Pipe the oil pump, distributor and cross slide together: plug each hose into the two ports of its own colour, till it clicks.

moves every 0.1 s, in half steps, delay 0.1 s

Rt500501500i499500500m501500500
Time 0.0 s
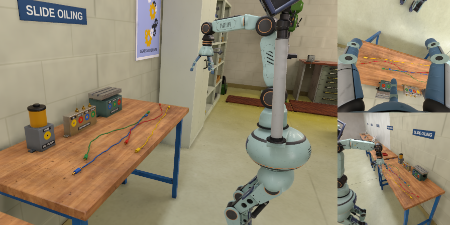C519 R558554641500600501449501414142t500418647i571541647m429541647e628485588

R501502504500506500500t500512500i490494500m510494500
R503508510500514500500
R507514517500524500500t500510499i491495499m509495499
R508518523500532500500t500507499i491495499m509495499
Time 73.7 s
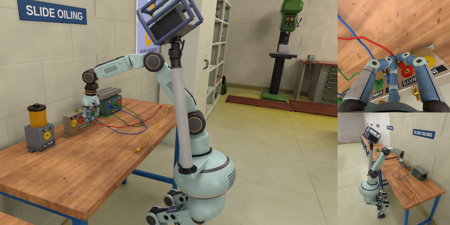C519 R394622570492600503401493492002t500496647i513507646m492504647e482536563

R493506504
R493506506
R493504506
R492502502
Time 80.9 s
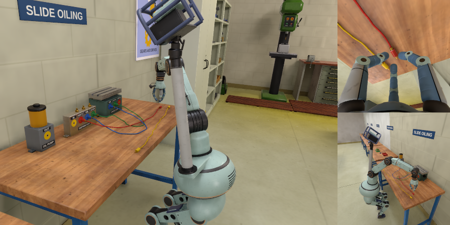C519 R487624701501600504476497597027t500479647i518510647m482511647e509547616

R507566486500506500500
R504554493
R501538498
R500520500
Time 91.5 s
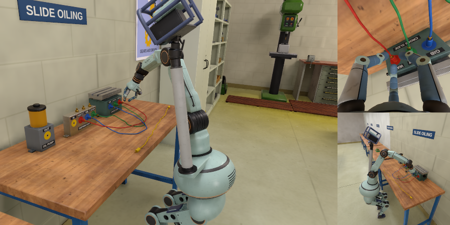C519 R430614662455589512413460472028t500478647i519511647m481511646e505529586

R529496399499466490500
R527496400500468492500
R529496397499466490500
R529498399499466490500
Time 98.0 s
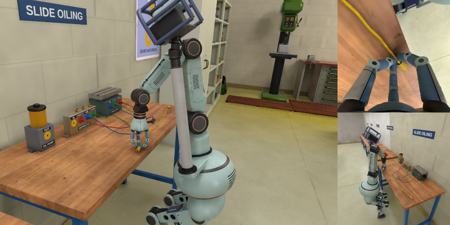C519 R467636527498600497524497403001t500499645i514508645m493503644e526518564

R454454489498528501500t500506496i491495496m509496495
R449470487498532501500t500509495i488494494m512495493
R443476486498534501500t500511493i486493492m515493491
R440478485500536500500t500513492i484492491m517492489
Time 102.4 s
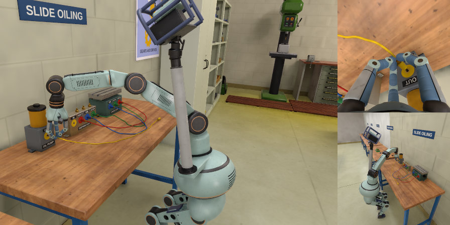C519 R372623514492600504400492494000t500498646i513507645m494502644e461560536

R494500502
R492498500
Rt500513491i485492491m514494491
Rt500516490i482491489m516493489
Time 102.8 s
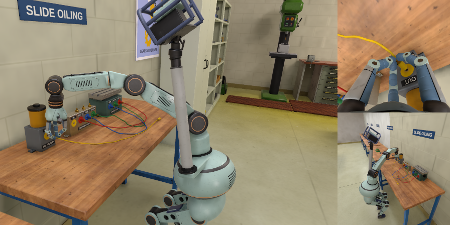C519 R371624514492600504400493494000t500497646i514506645m494502644e459562536

Rt500518489i480490488m518492488
Rt500518488i479489487m518491487
hold
Ri480490487
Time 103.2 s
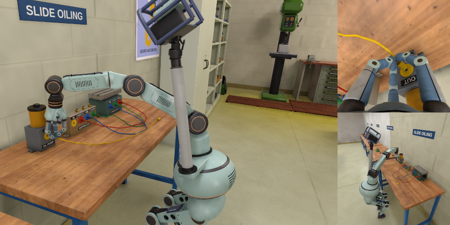C519 R371624514492600504400492494000t500497646i513506644m495501643e459562536

Rt500519488
R496498501502500506500t500524483i474487481m524489481
R498498501507500517500t500525482i473487480m525488479
R501498502511502528500
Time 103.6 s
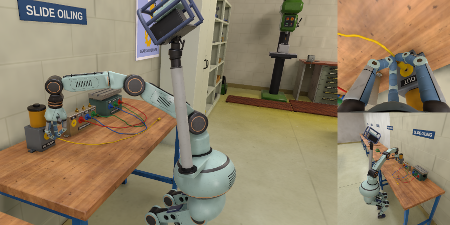C519 R371624514491600504401491494000t500497646i512505644m495501643e460561536

R501500502511502532500i474487481
R500500500511500532500m525487479
R498500501511500532500t500522485i477489485m522489484
R496500501511500534500t500519488i482492489m518491488
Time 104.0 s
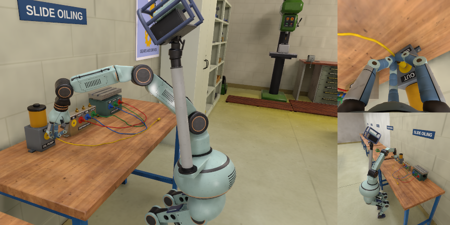C519 R370623514467593513406468492000t500496647i512504644m495501643e471546538

R496500501511500534500t500516491i486495492m513494492
R492498502510500529500t500512494i491499496m509497496
R485496504t500508496i496502499m504499499
R477496508502500506500i496503499
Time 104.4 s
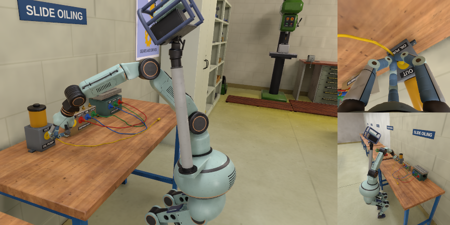C519 R370623514448583519415449489001t500494648i512502644m494502644e476542538

R472498511
R470498512
R468498513
R466500513i494504499
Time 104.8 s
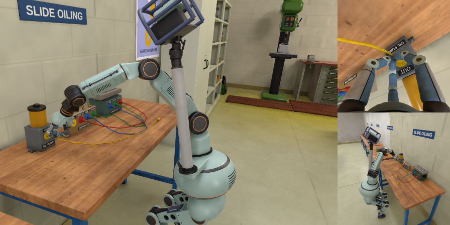C519 R368622515447583519415449489004t500491649i514501644m494499644e475543538

hold
hold
R491506504501502502500
R499506502
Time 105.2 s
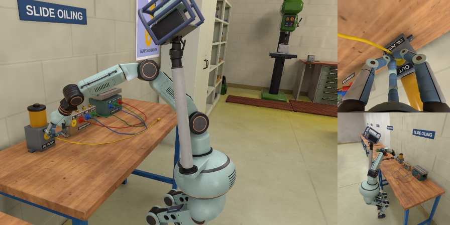C519 R366622516448583518415449488006t500490650i517497643m494501644e474543538

R499504502
R495504503
R489502505
R483502507
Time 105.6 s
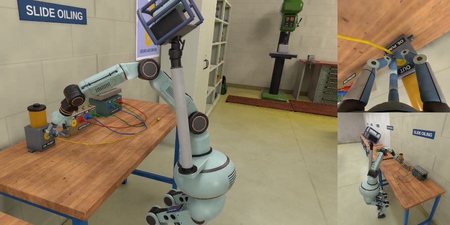C519 R367622516447583519415448489005t500492649i517500644m494502644e475542539

R477502508
R473502509
R471502510
R470504512
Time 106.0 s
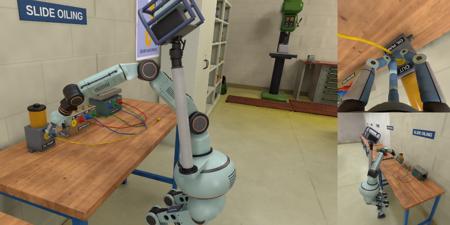C519 R366621516448583519415449489006t500490649i517496643m495502644e474544538

R470504512
hold
hold
hold
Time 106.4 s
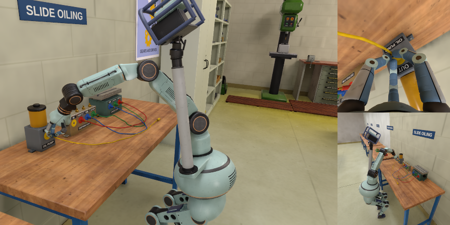C519 R365621516448584519414449489007t500488650i518494643m497501643e473544538

R493510504t500514494i494507501m500501500
R510514499t500505496i497509502m494504502
R515512496t500493497i502509503m487507503
R517508495t500488498i504508503m486507503
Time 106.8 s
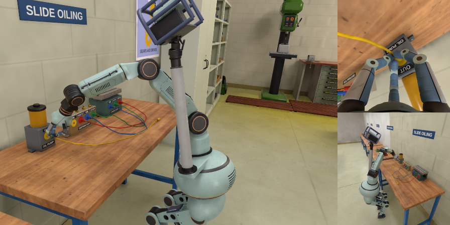C519 R367622516447583519415448489006t500492647i518500644m494504644e475543539

R514502496t500486500i504507503
R508494498499500498500t500493500i500508501
R512474497497500490500t500498500i498505500
R523458502496502485500
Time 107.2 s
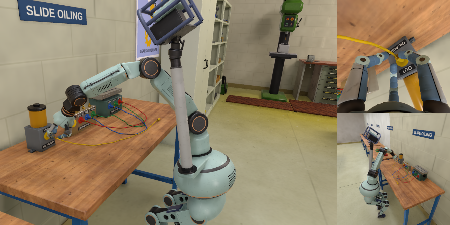C519 R370622515448583519415449489028t500478647i520510647m482511647e476541539

R543458524493510483500t500501500
R558468547492518486500
R567480565493522489500
R571492572494524491500
